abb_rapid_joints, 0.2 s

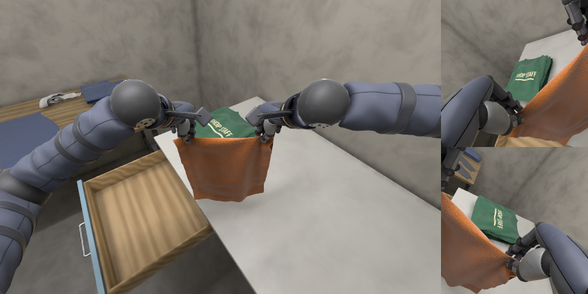R joints 107 48 -99 125 59 -69 72, 513 -114 1154, 14 3 -99, 96 23 14, 0, tips 15 39 124, 24 54 127, 4 53 125, -13 47 122, -27 49 109. L joints 65 33 -51 124 43 -98 53, 512 83 1154, 13 -4 -99, -96 24 -14, 1, tips 15 -36 125, 22 -51 126, 3 -53 126, -13 -47 122, -28 -49 109. Torso joints 781. Base. Head 0 45. Camera 132 0 1495, 71 0 -71, 0 -100 0
T_ROB_R: MoveAbsJ [106.9,47.6,-98.9,125.4,58.8,-68.6,72.5], vmax, fine, tool0;
T_ROB_R: g_MoveTo 0.0;
T_ROB_R: Set_thumb [15.2,39.4,124.1];
T_ROB_R: Set_index [23.9,54.3,126.9];
T_ROB_R: Set_middle [4.2,53.4,125.4];
T_ROB_R: Set_ring [-12.7,47.1,122.2];
T_ROB_R: Set_little [-27.1,48.8,109.2];
T_ROB_L: MoveAbsJ [65.0,32.9,-51.2,123.9,43.3,-98.1,53.4], vmax, fine, tool0;
T_ROB_L: g_MoveTo 1.1;
T_ROB_L: Set_thumb [15.1,-35.8,125.0];
T_ROB_L: Set_index [21.6,-51.1,125.9];
T_ROB_L: Set_middle [3.2,-52.6,125.9];
T_ROB_L: Set_ring [-12.5,-46.8,121.7];
T_ROB_L: Set_little [-28.1,-49.3,109.4];
Set_torso [781.1];
Set_base [0.0,0.0,0.0];
Set_head [-0.1,45.0];

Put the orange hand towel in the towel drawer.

T_ROB_R: MoveAbsJ [107.0,47.7,-98.8,125.6,58.8,-68.7,72.6], vmax, fine, tool0;
T_ROB_R: Set_thumb [19.2,69.4,109.3];
T_ROB_R: Set_index [18.9,33.2,117.3];
T_ROB_R: Set_middle [4.4,45.0,121.3];
T_ROB_R: Set_ring [-12.6,46.8,122.0];
T_ROB_R: Set_little [-27.4,49.3,109.1];
T_ROB_L: MoveAbsJ [65.0,32.9,-51.1,124.1,43.3,-98.3,53.5], vmax, fine, tool0;
T_ROB_L: g_MoveTo 0.0;
T_ROB_L: Set_thumb [18.9,-69.1,109.6];
T_ROB_L: Set_index [18.9,-31.6,116.9];
T_ROB_L: Set_middle [4.9,-43.1,120.9];
T_ROB_L: Set_ring [-12.5,-46.7,121.7];
T_ROB_L: Set_little [-27.9,-49.6,109.4];
Set_base [7.5,0.4,7.1];
